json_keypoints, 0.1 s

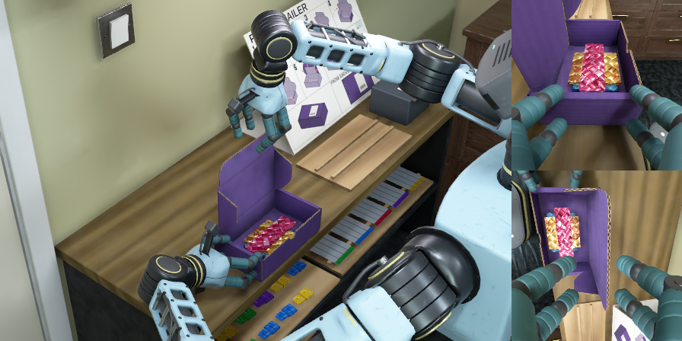R 544 32 1051, 18 1 -98, 98 8 18, 36, tips 18 -26 131, 19 26 131, -19 26 131, -19 -26 131. L 487 140 851, 8 -90 -43, -100 -9 0, 60, tips 19 38 132, 19 -38 132, -19 -38 131, -19 38 131. Base. Camera -275 907 1879, 54 -58 -61, -73 -69 1
{"right": {"points": [522.6, 30.9, 1168.7, 516.3, 29.7, 1045.6, 571.0, 34.1, 1055.4], "thumb": [18.5, -26.2, 130.9], "index": [18.6, 25.7, 131.0], "middle": [-18.6, 25.8, 131.1], "ring": [-18.6, -26.0, 131.1]}, "left": {"points": [476.7, 248.4, 902.1, 447.1, 136.6, 850.9, 526.5, 143.9, 851.1], "thumb": [18.7, 38.0, 131.5], "index": [18.6, -38.1, 131.5], "middle": [-18.6, -37.9, 131.2], "ring": [-18.6, 38.0, 131.0]}, "base": [0.0, 0.0, 0.000]}

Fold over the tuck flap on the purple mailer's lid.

{"right": {"points": [530.9, 51.9, 1162.1, 532.7, 51.3, 1040.6, 570.9, 54.4, 1047.4], "thumb": [18.5, -15.2, 131.0], "index": [18.6, 14.7, 131.0], "middle": [-18.6, 14.8, 131.1], "ring": [-18.6, -15.0, 131.1]}, "left": {"points": [476.0, 246.8, 894.8, 442.6, 136.0, 841.4, 528.4, 143.6, 841.3], "thumb": [16.5, 42.2, 132.0], "index": [18.6, -39.5, 131.5], "ring": [-18.6, 38.7, 131.0]}}
